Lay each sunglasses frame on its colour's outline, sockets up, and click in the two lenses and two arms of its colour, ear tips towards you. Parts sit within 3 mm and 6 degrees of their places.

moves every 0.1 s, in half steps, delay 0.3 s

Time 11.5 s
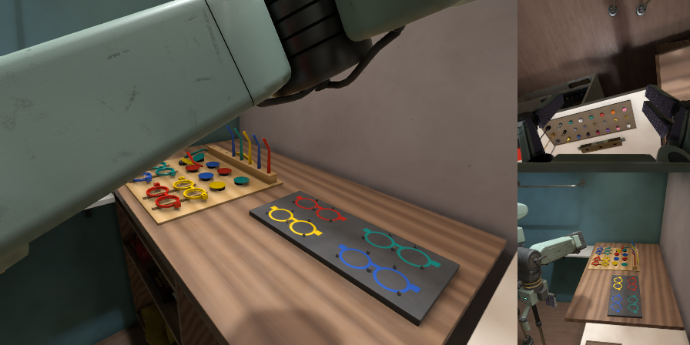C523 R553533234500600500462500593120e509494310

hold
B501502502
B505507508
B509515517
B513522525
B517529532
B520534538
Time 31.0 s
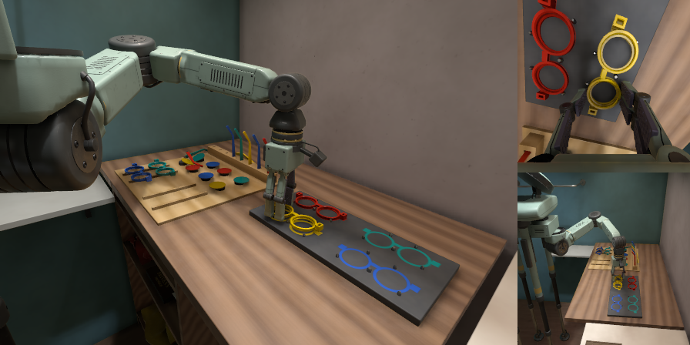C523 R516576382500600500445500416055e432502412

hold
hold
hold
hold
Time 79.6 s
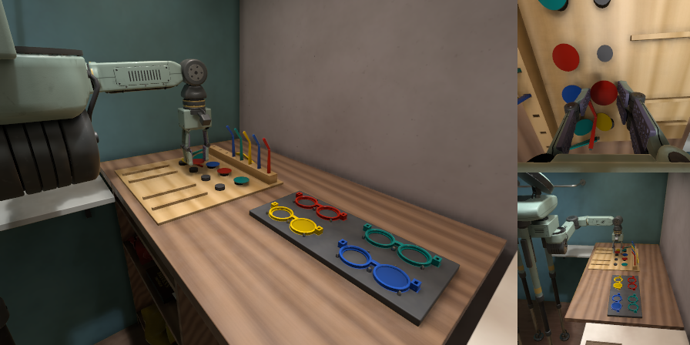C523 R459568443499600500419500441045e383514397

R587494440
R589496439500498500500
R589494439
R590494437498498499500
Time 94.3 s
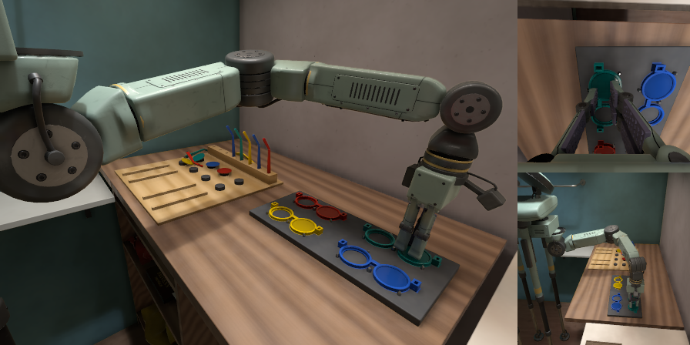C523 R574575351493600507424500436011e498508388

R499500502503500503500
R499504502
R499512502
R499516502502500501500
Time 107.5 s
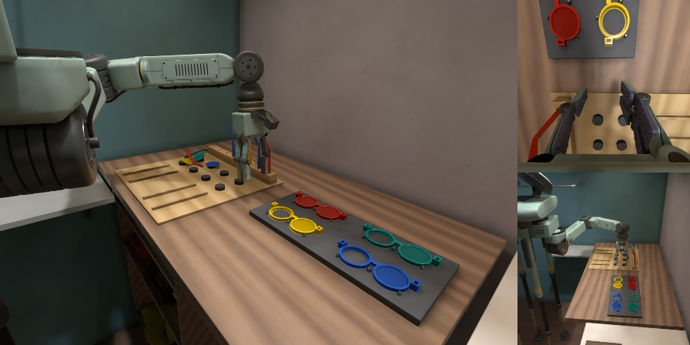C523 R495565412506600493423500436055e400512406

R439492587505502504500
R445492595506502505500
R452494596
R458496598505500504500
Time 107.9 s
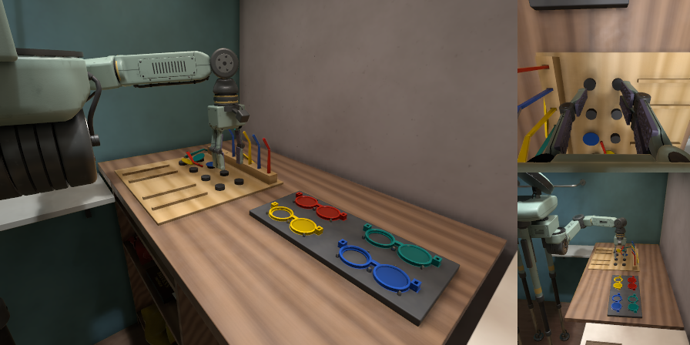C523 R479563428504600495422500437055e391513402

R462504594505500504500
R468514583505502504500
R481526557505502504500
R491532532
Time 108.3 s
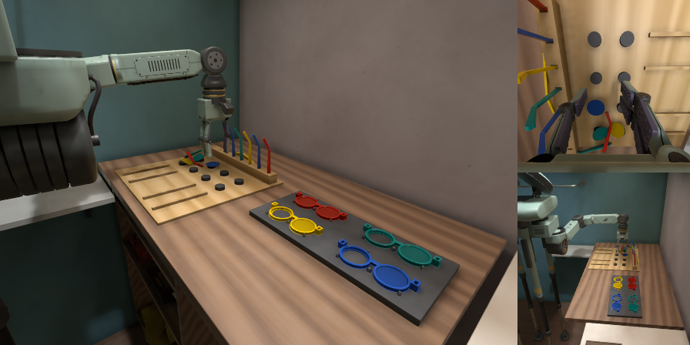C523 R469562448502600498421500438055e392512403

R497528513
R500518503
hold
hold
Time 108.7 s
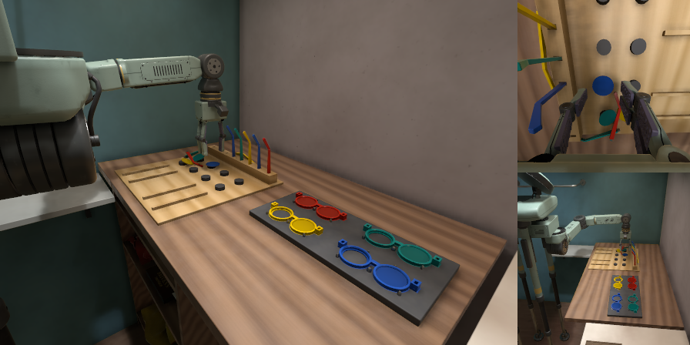C523 R465567459500600499421500439055e394515404

hold
hold
R500506500
R501512498
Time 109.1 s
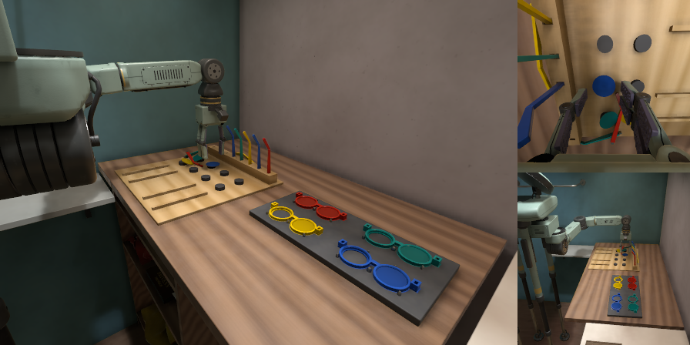C523 R465569459500600500421500439055e394515404

R500526497
R500536497
R498534499
R500522500500500500485
hold
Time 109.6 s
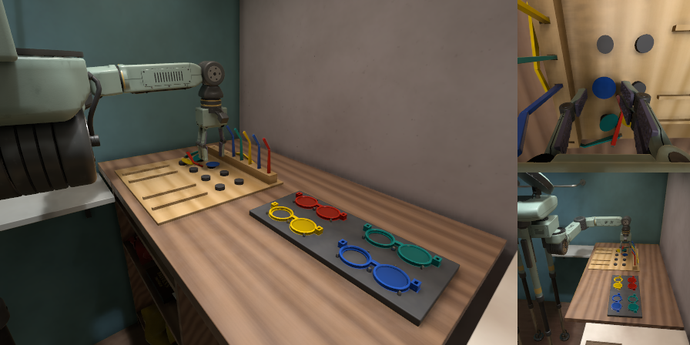C523 R465572459500600500421500439055e394517404

R502502501
hold
hold
hold
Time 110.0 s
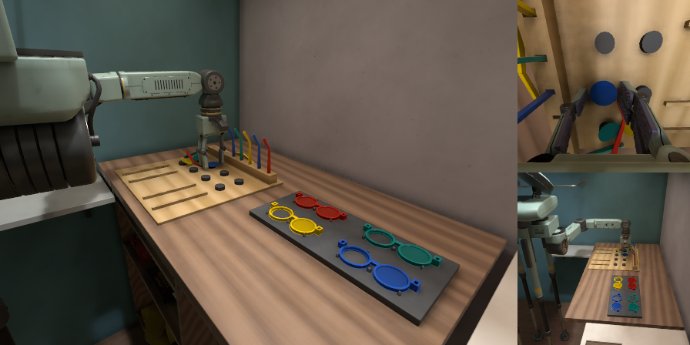C523 R465577459500600500421500439048e393519404

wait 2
R500494500
R501488498
R506474490
R514464478
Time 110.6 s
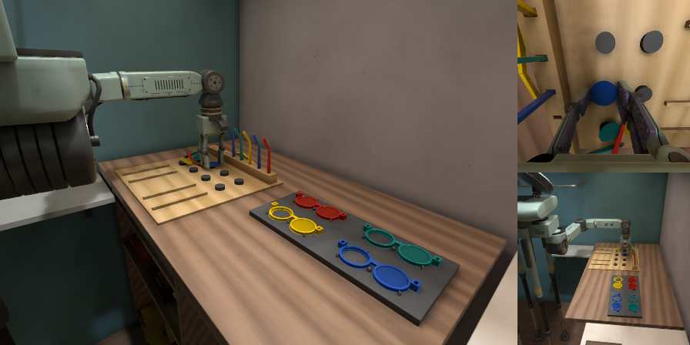C523 R465577459500600500421500439045e393519404

R529464454
R542472428500498500500e498492499
R553482413e504492501
R556492406e512494505
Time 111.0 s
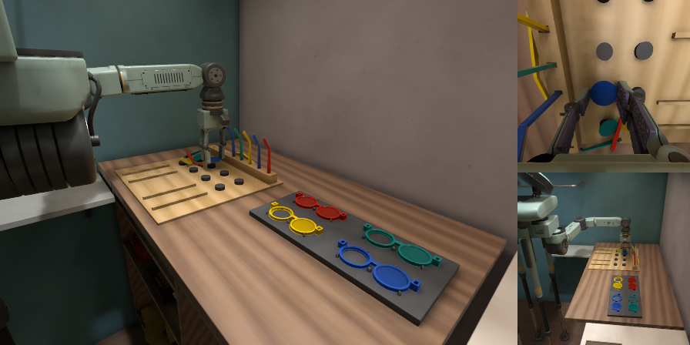C523 R468570454500600500421500439045e393515404

R556496409
R558496405
R556496409498498499500
R559494406
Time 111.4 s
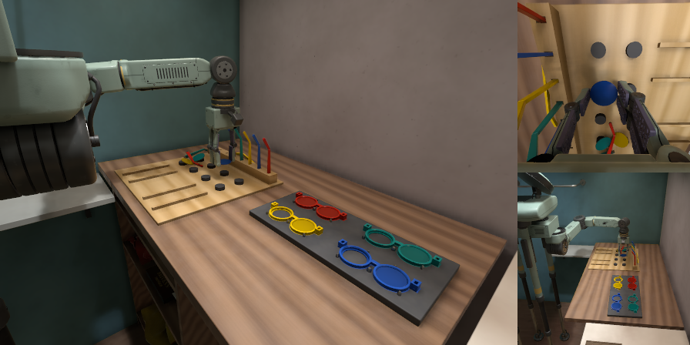C523 R480567434500600501421500438045e395514404

R561494407
R561496407
R563496407497498500500
R562496411
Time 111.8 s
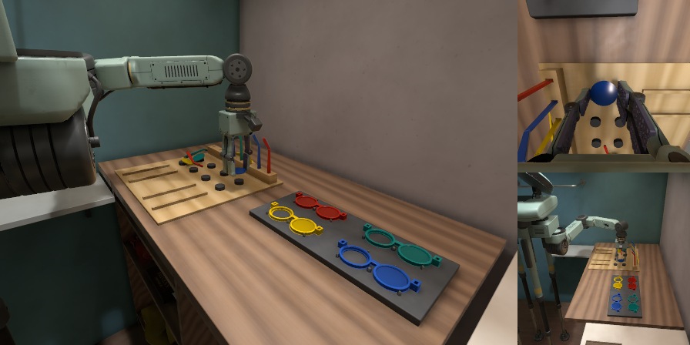C523 R492566415500600501422501437045e402511407

R564496415
R565496414
R568496414
R571496413
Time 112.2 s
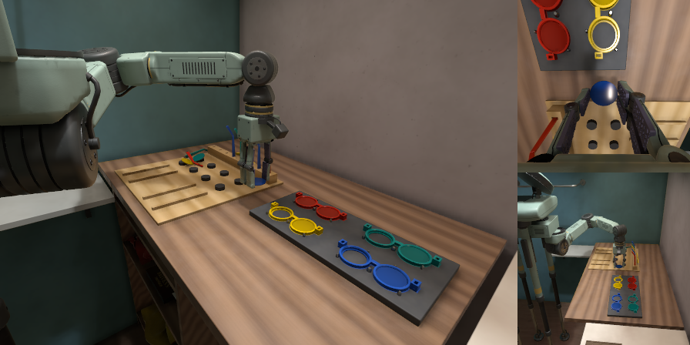C523 R505565395500600500423500437045e416508411

R573496415500498500500
R570494421
R571494419
R571496419
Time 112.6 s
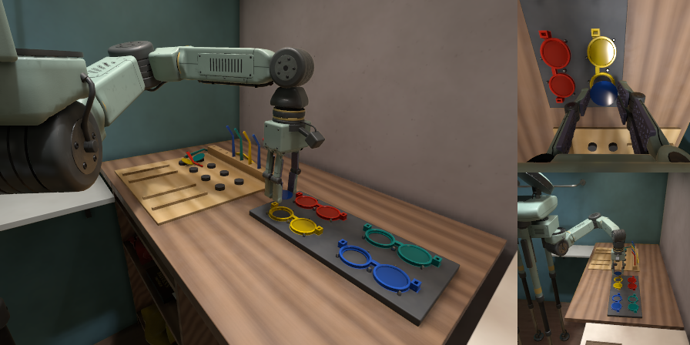C523 R520564377499600500423500436045e437504412

R571498419500498497500
R570500421
R564510428
R553522440
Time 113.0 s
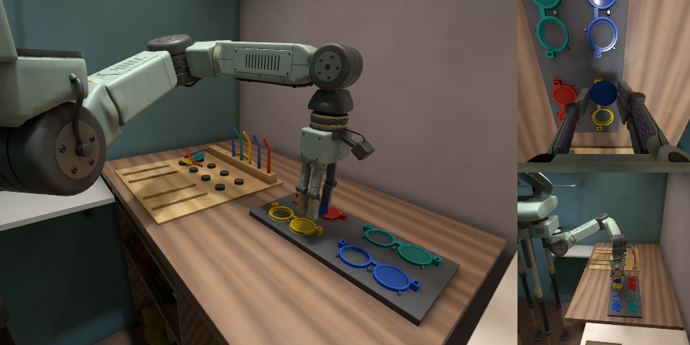C523 R535563359499600501424500435045e460501408

R534530463498500499500
R516532485
R503524497
R500516500
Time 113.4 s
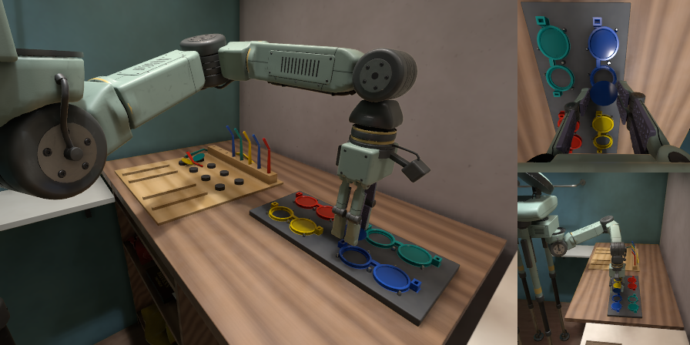C523 R546567346500600501424500435045e475502402

R499508502
hold
hold
hold
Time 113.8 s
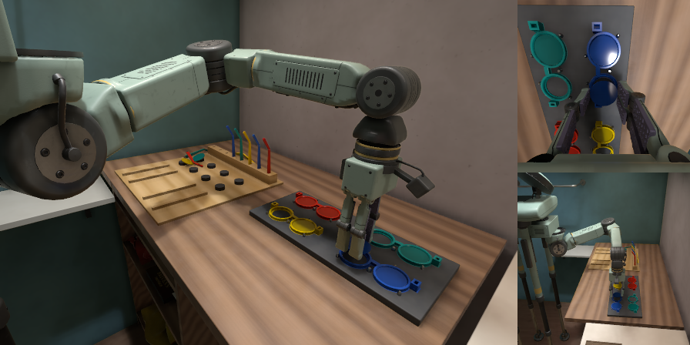C523 R547571346500600500424500435045e476504402

R500502500
R500506500
R500514500
R500520500
R500518500
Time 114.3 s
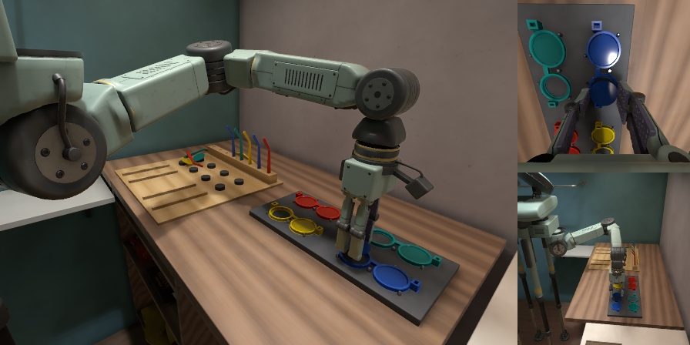C523 R547572346500600500424500435045e476504402

R500512500500500500510
R500504500500500500507
hold
hold
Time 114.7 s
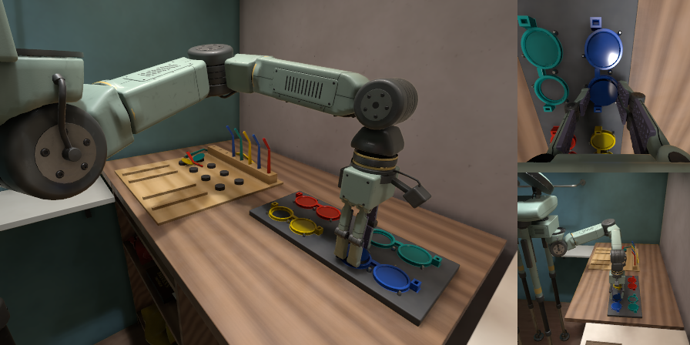C523 R547575346500600500424500435045e476505402

hold
hold
R503500500498500499460
R505498497495500496460
R508498494492500494460
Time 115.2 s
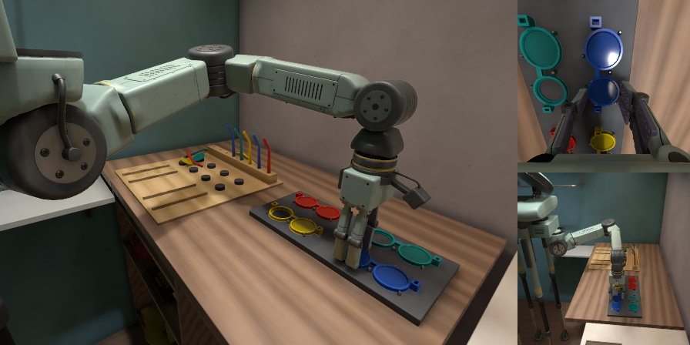C523 R547575346500600500424500435052e477506402

R508498494491500492460
R510498495491500492500
R511498493491500492500
R508500494492500494500
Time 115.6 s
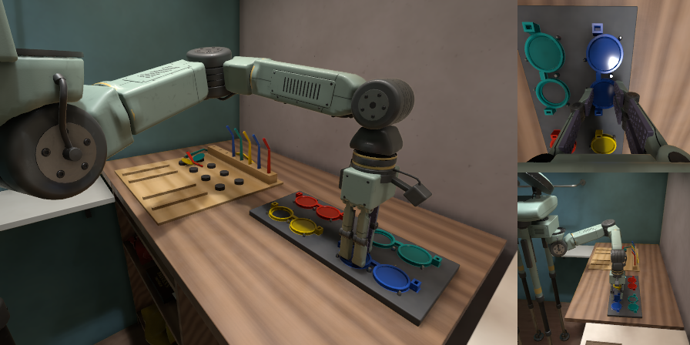C523 R548575345504600495424500435024e475507404

R507500495494500495500
R505500497495500496500
R503500497497500497500
R501506498
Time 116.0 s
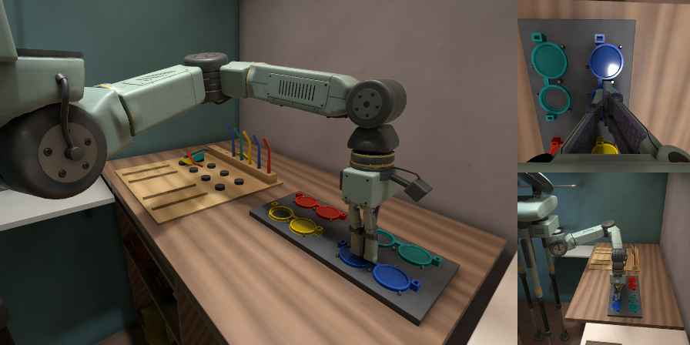C523 R550575344509599490424500435000e473510405

R500510500
R500514500
R500516500498500499500
R500524500
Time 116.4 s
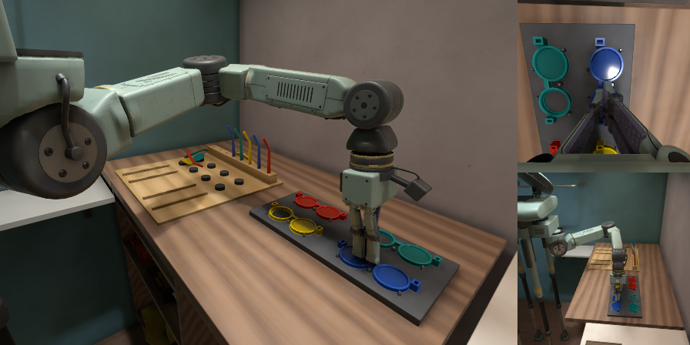C523 R550576344510599488424500435000e473511406

R500534500
R500540500497500500500
R501544498
R501546498
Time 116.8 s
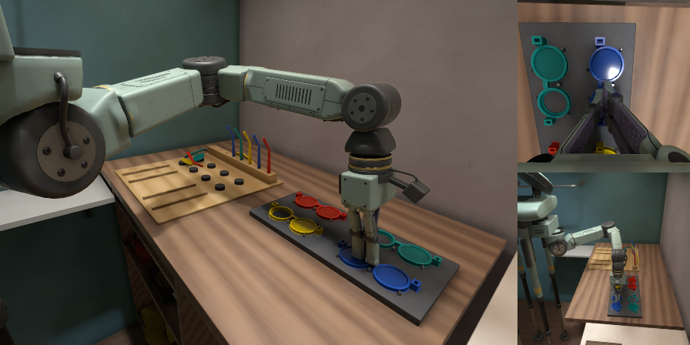C523 R550576344511599488424500435000e472511406

R504504501500500500505
hold
hold
hold
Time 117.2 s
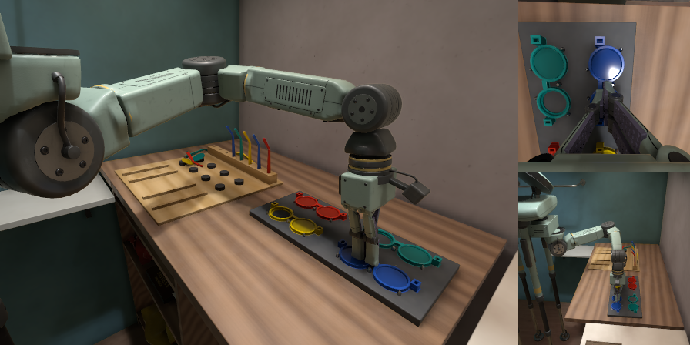C523 R550576344510599489424500435000e473511406

hold
hold
R500504500
R500502500
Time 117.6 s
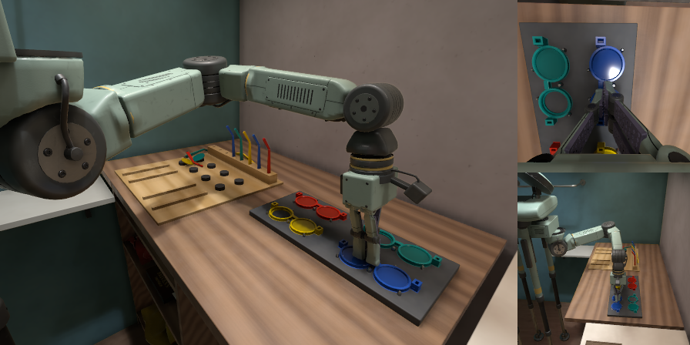C523 R551576344510599489424501435000e473511406

R499500502
R499496502
R497490503
R491476511
R479464524502502501517
R461466546503502503500
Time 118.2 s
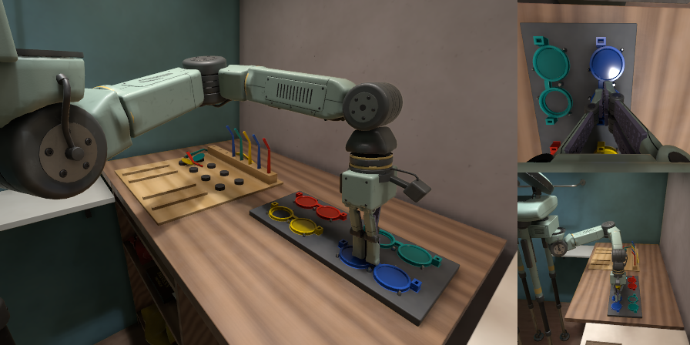C523 R550575344511599488424500435000e472511406

R444474566505504504500
R434484578506504505500
R429490587508504506500
R429496587508504506500
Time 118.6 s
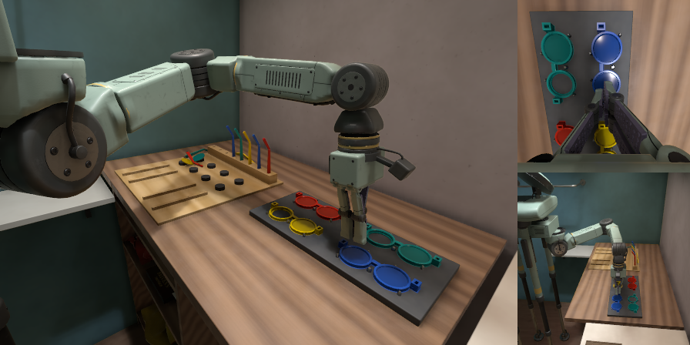C523 R543568353509599490423501436000e462507409

R427496585508506506500
R427496585509506505500
R429498584509504505500
R429498587508504506500
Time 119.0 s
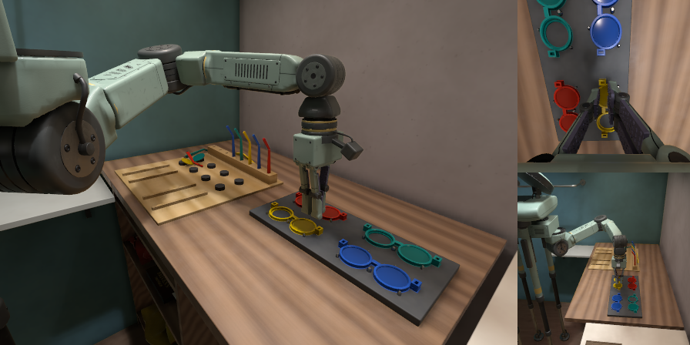C523 R528567371505600495421501439017e442506412

R429496587508504506500
R432496584506504505500
R427496585508504506500
R429496584508506506500
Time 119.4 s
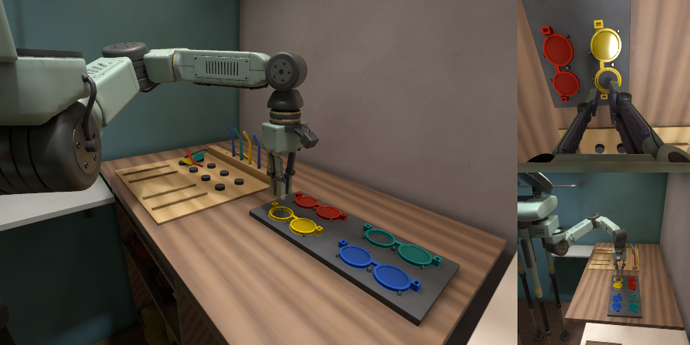C523 R513566390502600501419502442017e424506412

R429496587508506506500
R429496587508504506500
R429496587508504506500
R430496585508504506500
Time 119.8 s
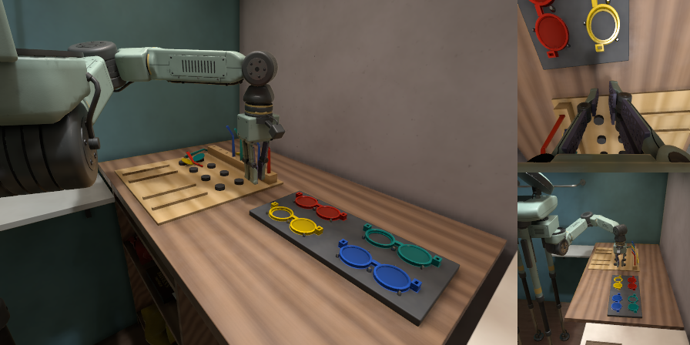C523 R498565408498600505416502445017e408506408

R429496587508504506500
R429496584509504505500
R427496585509504505500
R432496584506504505500
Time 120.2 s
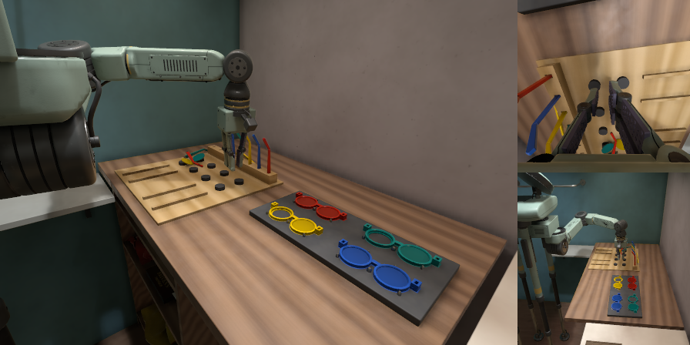C523 R483564426494599510415501448017e397506404

R430496585508506506500
R430496585508506506500
R429496584508504506500
R430498585508504506500
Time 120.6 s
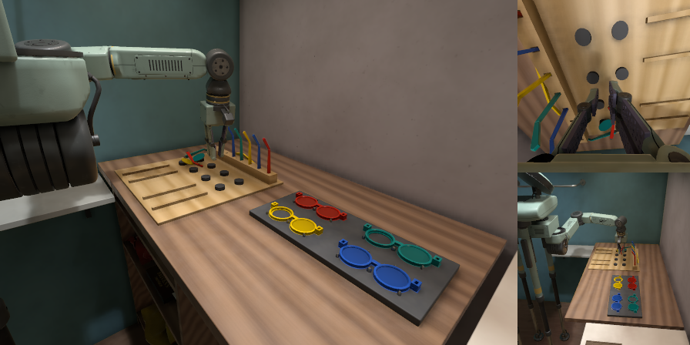C523 R469563443492599515413500450017e391506400

R430500585508504506500e488510495
R435506579506504505500
R442516571506504505500
R457526553
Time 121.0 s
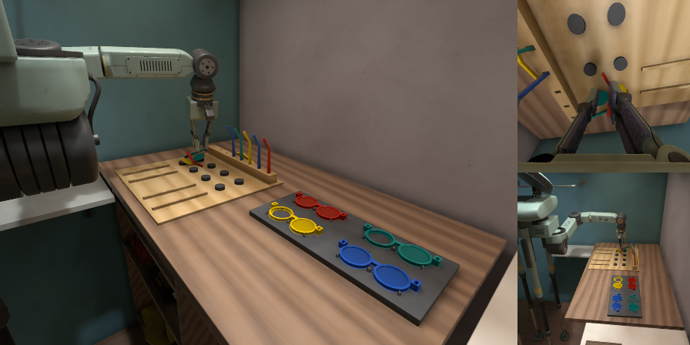C523 R454563461488597520411499454017e387506398

R476530535
R491524516504500501500
R498514506
R500506500
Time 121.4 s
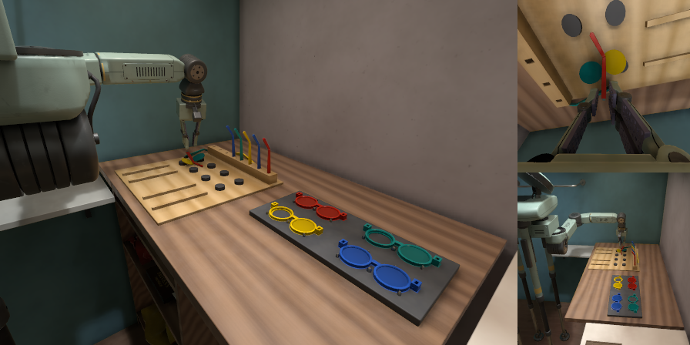C523 R443567475486596523411497455017e386510398

R500504500500500500500
hold
hold
hold
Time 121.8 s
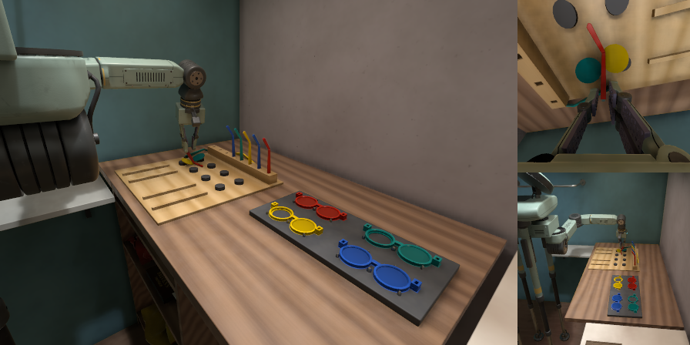C523 R442569476486596524410498456017e386511398

R502504501497500500500
R499514504
R496524507496500502500
R495526506
R498522506
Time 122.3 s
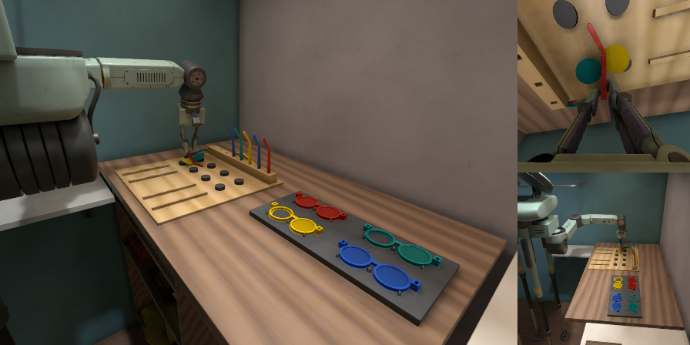C523 R442570476485596523410497456017e386511399

R499516504
R499510502
hold
hold
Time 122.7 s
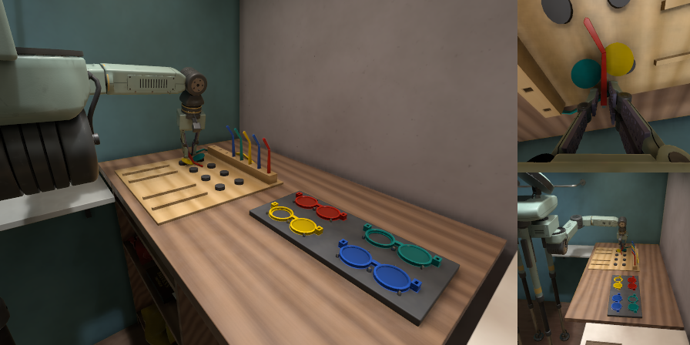C523 R442575477485596522410496456017e387514400

R500500500500500500483
hold
R499502502
hold
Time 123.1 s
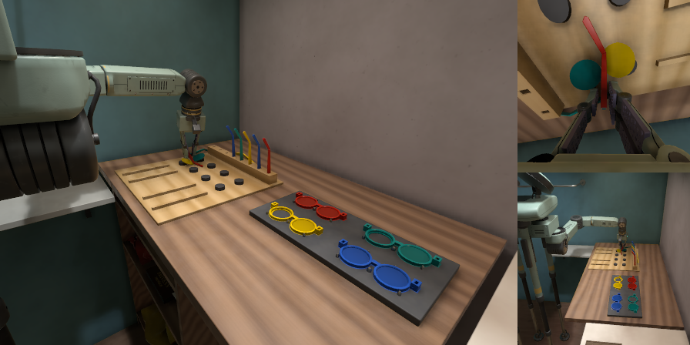C523 R442576477485596522410496456017e387514400

hold
hold
hold
hold
